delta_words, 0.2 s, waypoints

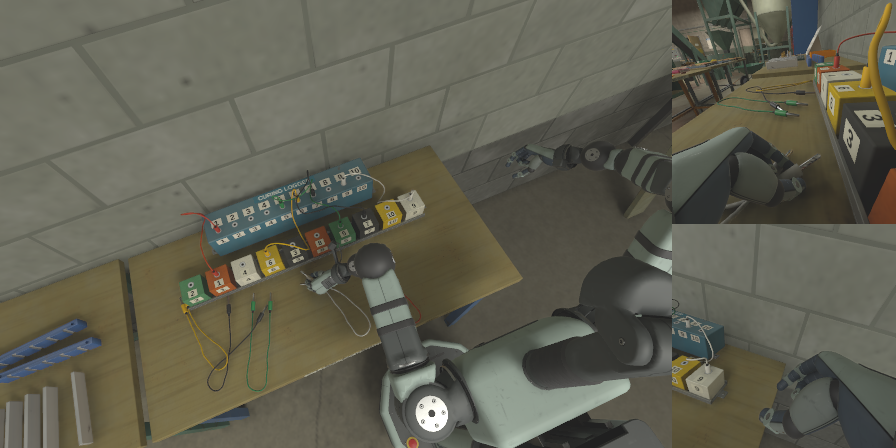R 445 841 594, -56 82 -14, -24 1 97, 15, tips 13 20 104, 12 59 106, 6 36 62, -8 34 55. L -154 1103 375, -52 75 42, 63 0 78, 5, tips 13 -26 105, 13 -52 106, 5 -36 62, -8 -34 56. Base. Camera 1915, -6 89 46, 100 6 0

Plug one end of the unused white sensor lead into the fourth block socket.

R right 0 tipright 1 open 1t500499500i500500500m500500500r500500500 L right 1 down 4 away 1 cw 1 close 4t499494500i501509499m500499500r500500500 B500500500
